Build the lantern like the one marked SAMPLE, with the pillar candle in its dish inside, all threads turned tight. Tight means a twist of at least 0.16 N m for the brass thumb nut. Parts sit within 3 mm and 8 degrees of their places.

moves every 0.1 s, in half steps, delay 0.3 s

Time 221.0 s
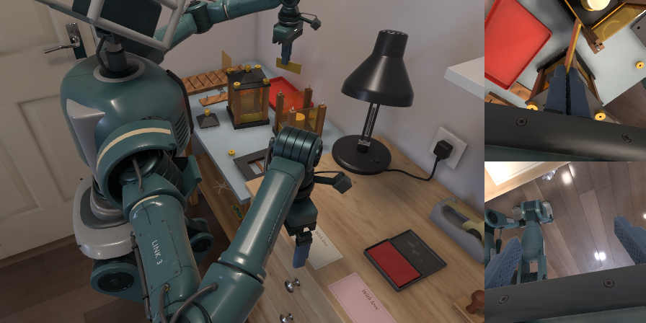C541 R521642356500600500528500404110e484611295 L543641528500600503431502428002e475607540

L556530465501542498500
L530534484501524498500
L510530495
L500520500
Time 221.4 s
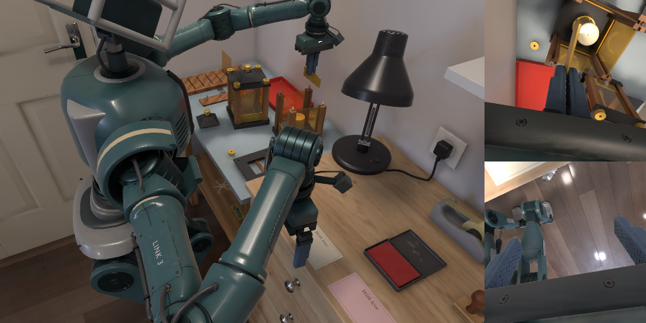C541 R521642356500600500528500404110e484611295 L561645517500600503406501466002e489607526

L499508502498500499500
hold
L500498500
hold
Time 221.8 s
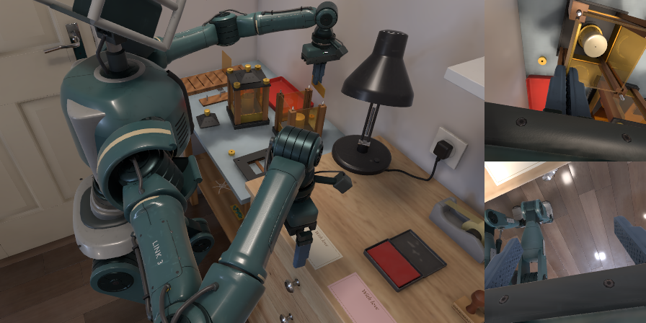C541 R521642356500600500528500404110e484611295 L563650516501600504404502473002e490610526

L500502500
L497508501499500502500
L496512502
L496512502497500501500
L499510502
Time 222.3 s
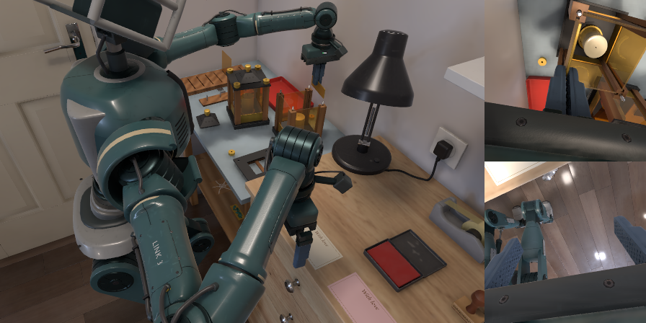C541 R521642356500600500528500404110e484611295 L563651516501600503404502473002e489610526

L499510502
L500510500
L498510499
L498508499
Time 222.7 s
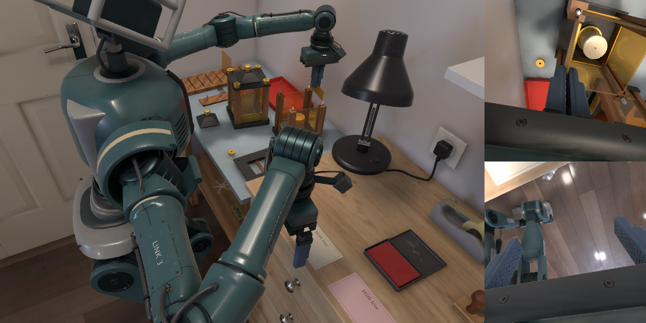C541 R521642356500600500528500404110e484611295 L563653517501600501404501473002e489611526

L500508500
L500508500e501498503
L500508500e501498503
L500504500e499500502
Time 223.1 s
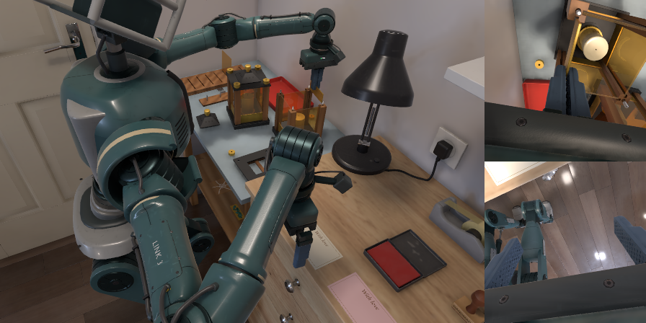C541 R521642356500600500528500404110e484611295 L562655517500600502404501473002e489612527

hold
hold
hold
hold
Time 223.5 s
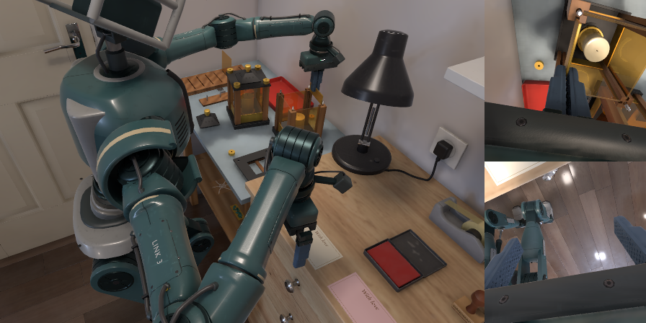C541 R521642356500600500528500404110e484611295 L562657517500600502404501473002e488613527

L500512500
L500528500
L500550500
L500566500
L500576500
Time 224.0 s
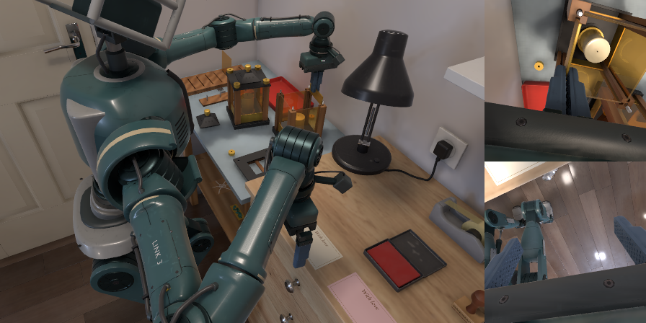C541 R521642356500600500528500404110e484611295 L562659517500600502404501473002e488614527

L500580500
L500578500e494532498
L498576499e498530496
L500566500498500499500e499526494
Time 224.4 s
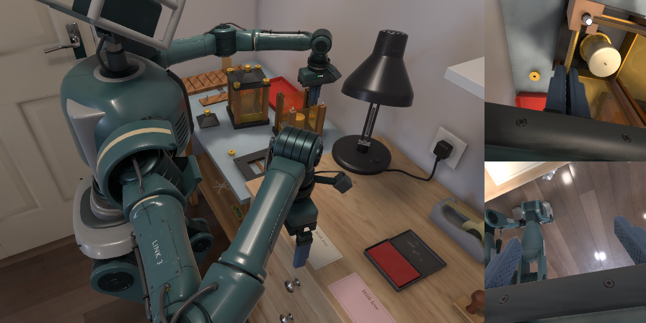C541 R521642356500600500528500404110e484611295 L562672517500600501404501473002e488619527

L500554500
L500538500
L498524499
L500510500
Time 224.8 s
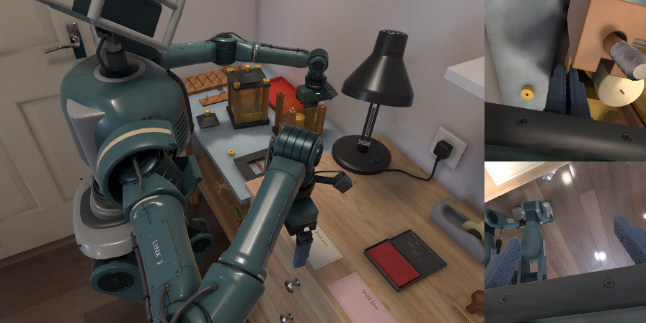C541 R521642356500600500528500404110e484611295 L562688517501600501404501473002e488627526

hold
L500500500
hold
L500500500500498500511
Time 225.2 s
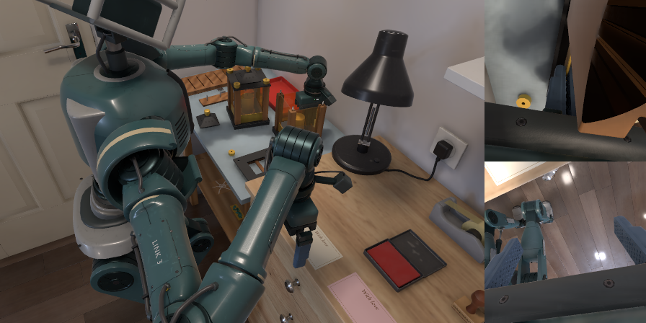C541 R521642356500600500528500404110e484611295 L562692517501600501404501473002e488629525

hold
hold
hold
hold
hold
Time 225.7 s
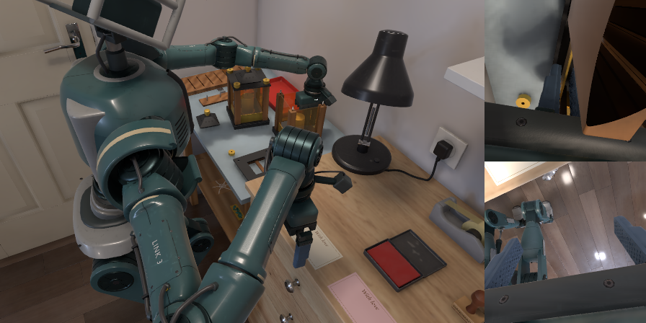C541 R521642356500600500528500404110e484611295 L562692517501600501404501473013e488629525

hold
hold
L500488500
L500470500
L500442500
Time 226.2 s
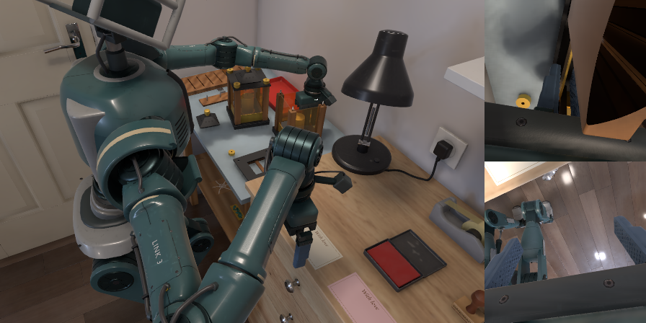C541 R521642356500600500528500404110e484611295 L562692517501600501404501473013e488629525

L500418500500502500500
L500402500
L500396500
L499398502500498500500
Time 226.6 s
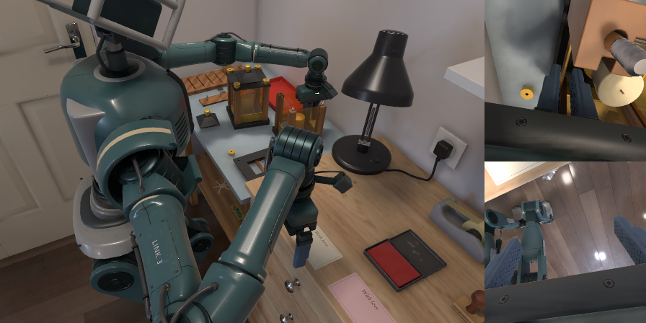C541 R521642356500600500528500404110e484611295 L562681517501600501404501473013e487624527

L495404508499494502509e502448504
L480422527499474502500
L463446550502452501500
L448474569500434500500
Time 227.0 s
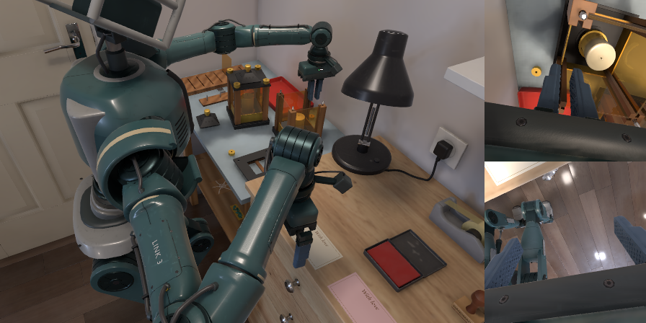C541 R521642356500600500528500404110e484611295 L562660517501600501404501471017e488614528

L440494580500422500500
L436508587500416500500
L436508587500416500500
L434508586500416500500e431500548
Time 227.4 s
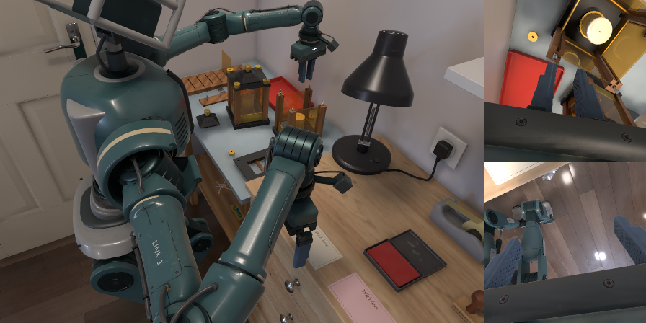C541 R521642356500600500528500404110e484611295 L552653530501600501425502433022e478612538

L434506586499416502500e434498538
L434506586499416502500
L435508584500416500500
L434508586500416500500
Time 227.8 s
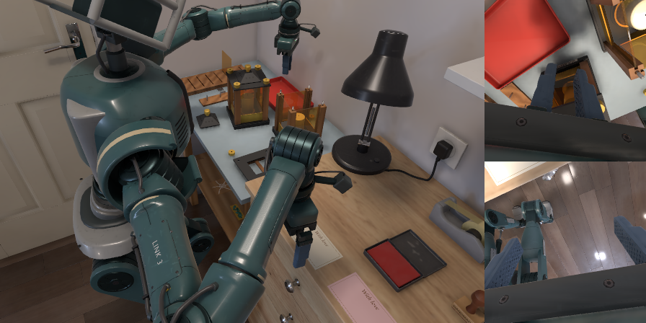C541 R521642356500600500528500404110e484611295 L540654546501600502470503405022e467613546

L434508586500416500500
L434512586500416500500
L435514584500416500500
L435516584500416500500
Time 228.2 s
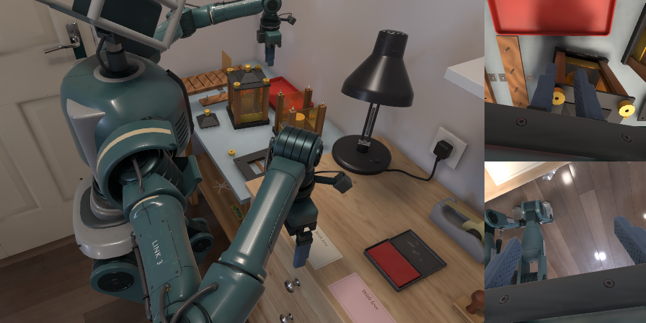C541 R521642356500600500528500404110e484611295 L524656566501600502537502407022e450615553

L437516585498416499500
L435520584498418499500e460496507
L435520584500418500500
L435518584500418500500
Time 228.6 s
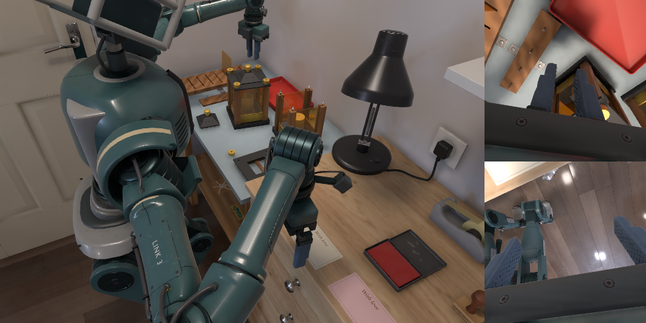C541 R521642356500600500528500404110e484611295 L512659581500600503579501439022e443615555

L436518583498418499500
L440518580499422497500
L446516572501430498500
L459512552500448500500
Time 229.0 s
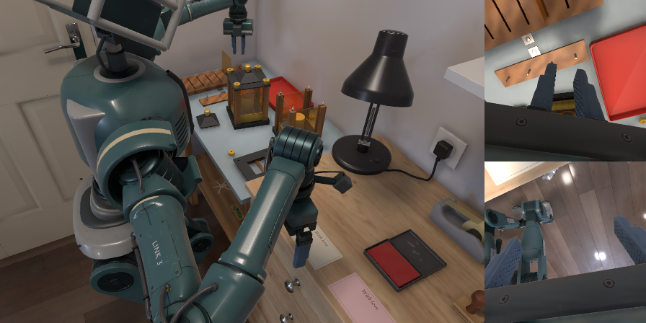C541 R521642356500600500528500404110e484611295 L496663601500600502600500502022e435615556

L474508533500466500500
L490504515
L497502505502496501500
hold
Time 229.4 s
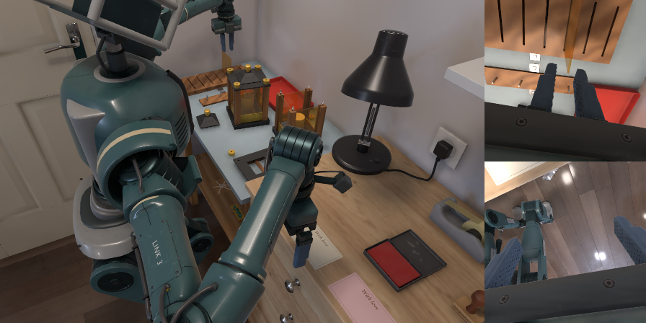C541 R521642356500600500528500404110e484611295 L487666612500600502591499541022e436616556

hold
L502510501
L502522504
L502534504
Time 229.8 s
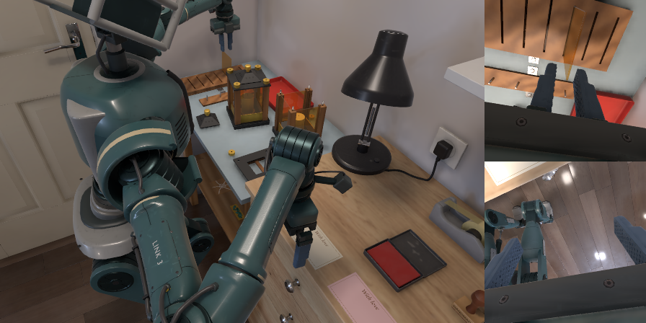C541 R521642356500600500528500404110e484611295 L487666613500600502591499542022e436616556

L502540504
L501542503
L501538503
L500532500
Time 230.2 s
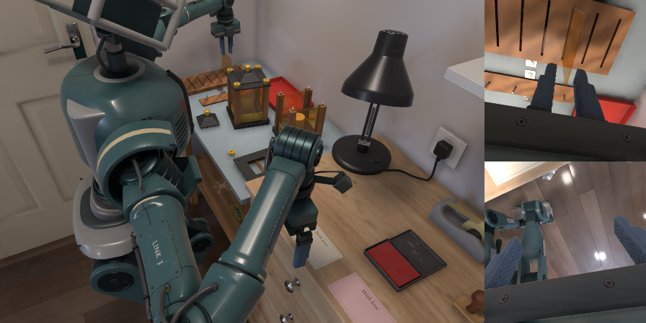C541 R521642356500600500528500404110e484611295 L487672613500600502591499542022e437618556

L500524500
L500514500
hold
hold
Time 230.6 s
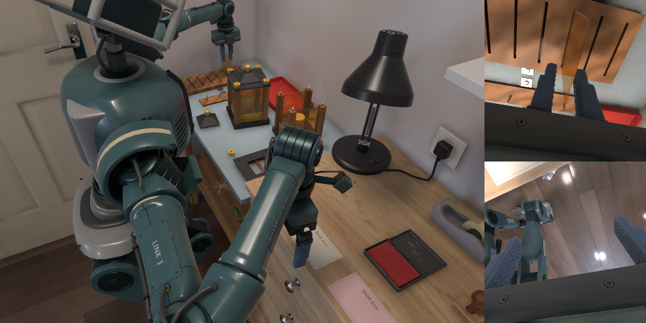C541 R521642356500600500528500404110e484611295 L487679614500600502591499542022e438620556

L500500500500500500478
hold
hold
hold
hold
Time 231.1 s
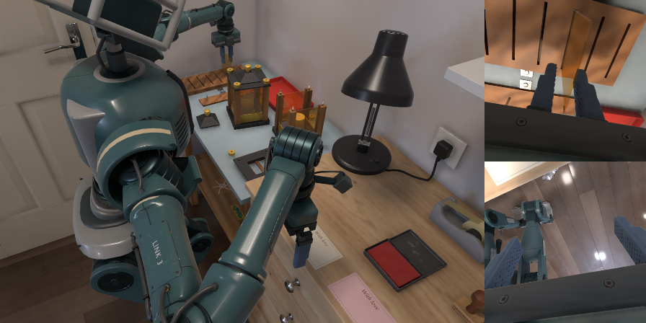C541 R521642356500600500528500404110e484611295 L487680614500600502591499542016e438621556

hold
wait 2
L500484500
L501468498
L503454495500504500500
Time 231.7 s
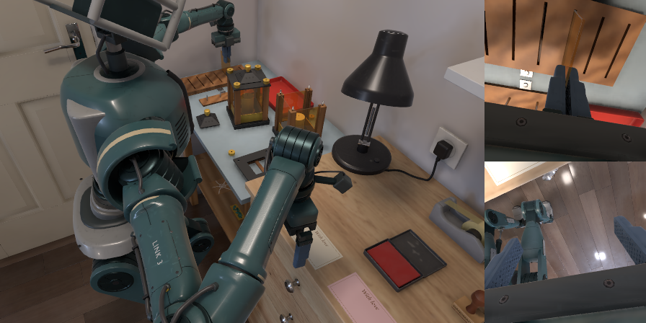C541 R521642356500600500528500404110e484611295 L487680614500600502591499542002e438621556

L508448488500512500500
L522444469500532500500e488474504
L538444449500552500500e487476501
L552442431500566500500
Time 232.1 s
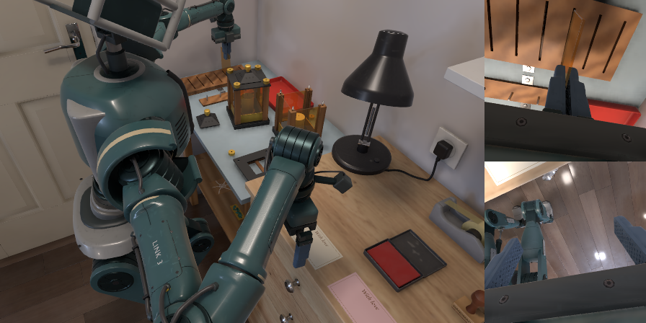C541 R521642356500600500528500404110e484611295 L488673613500600502592499540002e437618556

L557438427500570500500
L559436424501574503500
L558436423501574503500
L558436423500574500500
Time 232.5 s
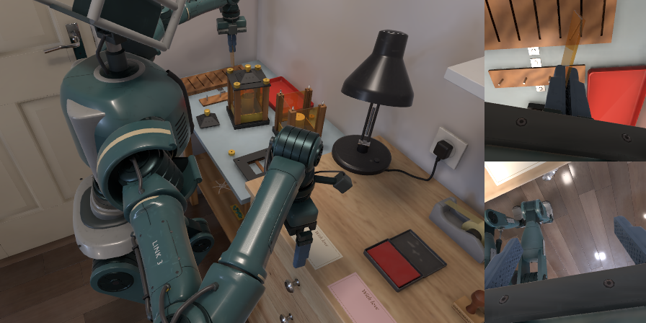C541 R521642356500600500528500404110e484611295 L496661602500600502600499503002e436614556

L556436425500574500500
L559436424500574500500
L559438424501574503500
L560442422501578503500
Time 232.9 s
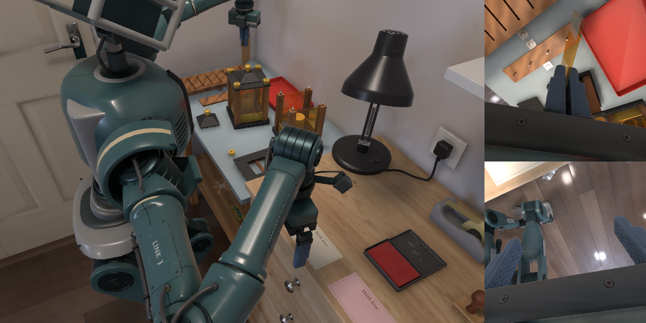C541 R521642356500600500528500404110e484611295 L508648586500600502587501452002e443611555

L561446421500580500500e559472479
L565458416500586500500e554468476
L567472412500590500500e556468472
L569486409500594500500e559476469
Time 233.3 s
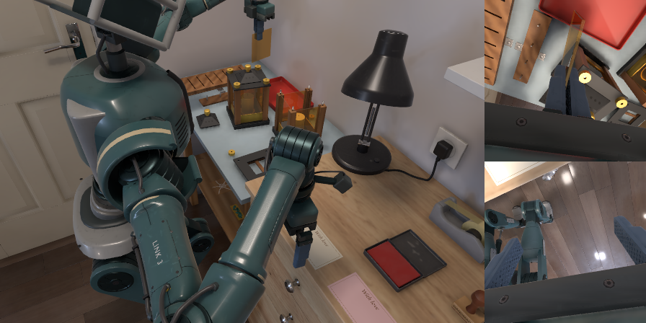C541 R521642356500600500528500404110e484611295 L521635570500600503549502413002e455606552

L571494410500596500500e565484463
L570500412500596500500e565490459
L570500412500596500500e565490452
L568500411500596500500
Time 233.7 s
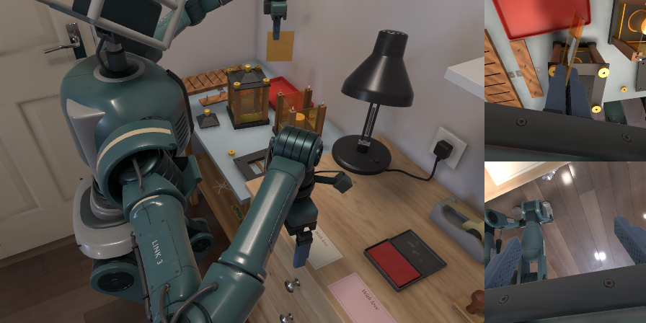C541 R521642356500600500528500404110e484611295 L535630552500600502486502401002e467601545

L569496409500596500500
L567494412500588500500
L560496420500576500500
L543500437501546498500
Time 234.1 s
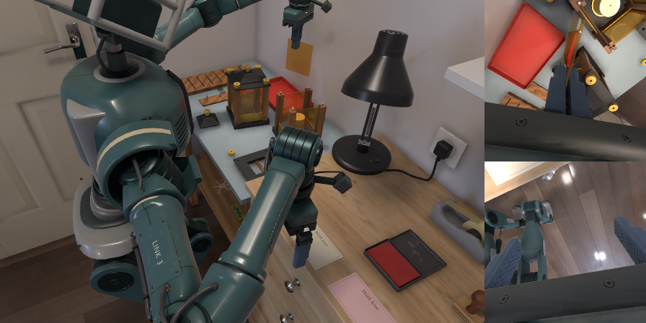C541 R521642356500600500528500404110e484611295 L550630534500600502425501433002e481599534

L527508458501520498500
L512520482
L503528495
L500520500
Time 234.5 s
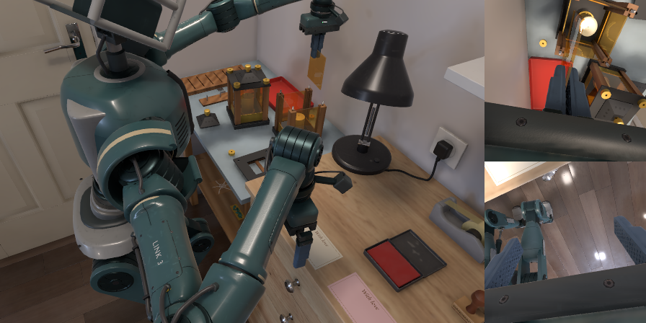C541 R521642356500600500528500404110e484611295 L561629519500600503404501472002e490598522

hold
hold
hold
L499500502
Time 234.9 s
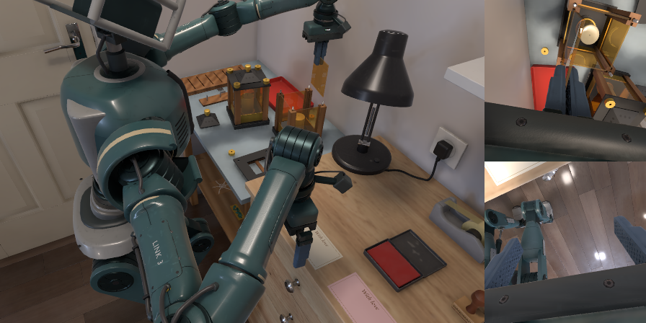C541 R521642356500600500528500404110e484611295 L562634517500600503404501473002e490600523

L499504502
L499508502497500501500
L499512502
L499512502
L499512502
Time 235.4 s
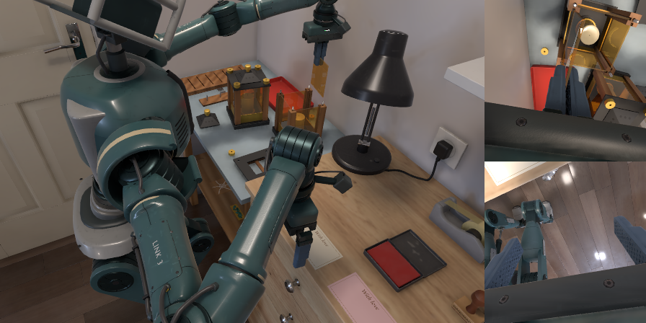C541 R521642356500600500528500404110e484611295 L562634517500600503404501473002e490601523

L499512502
L499510502
L499508502e494498506
L500508500
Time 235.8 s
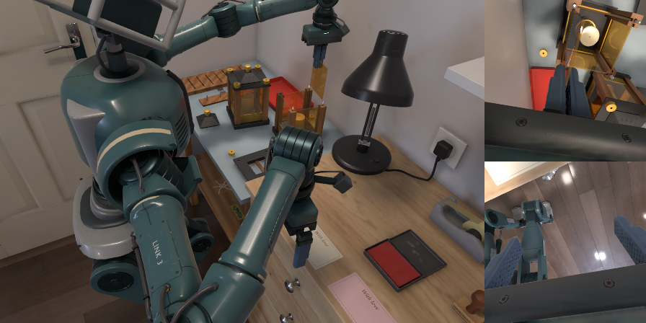C541 R521642356500600500528500404110e484611295 L562636518500600502404500473002e490602524

L500508500
L501510498
L500508500
hold
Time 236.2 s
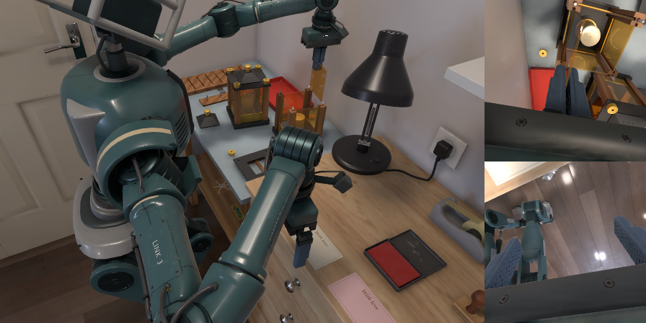C541 R521642356500600500528500404110e484611295 L562639518500600502404500473002e489603525

hold
L500500500
hold
hold
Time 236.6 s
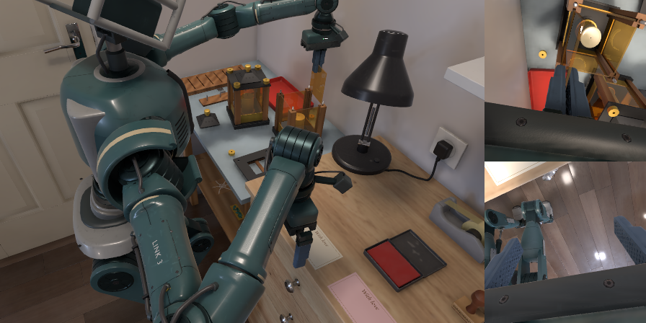C541 R521642356500600500528500404110e484611295 L562640518500600502404500473002e489603525

L500508500
L500520500
L500542500500498500500
L498562499
L500574500
L500578500
L501570498
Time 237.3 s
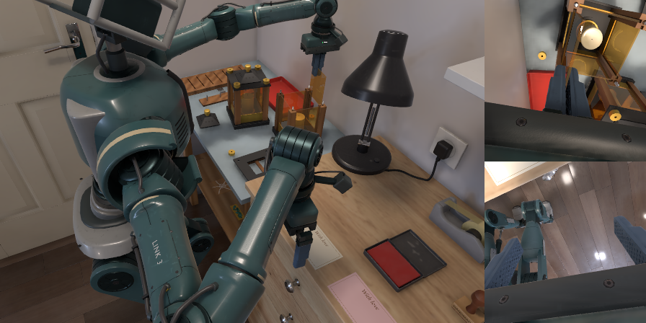C541 R521642356500600500528500404110e484611295 L562646518500600502404500473002e489608527

L498556499
L500540500
L500528500
L500516500
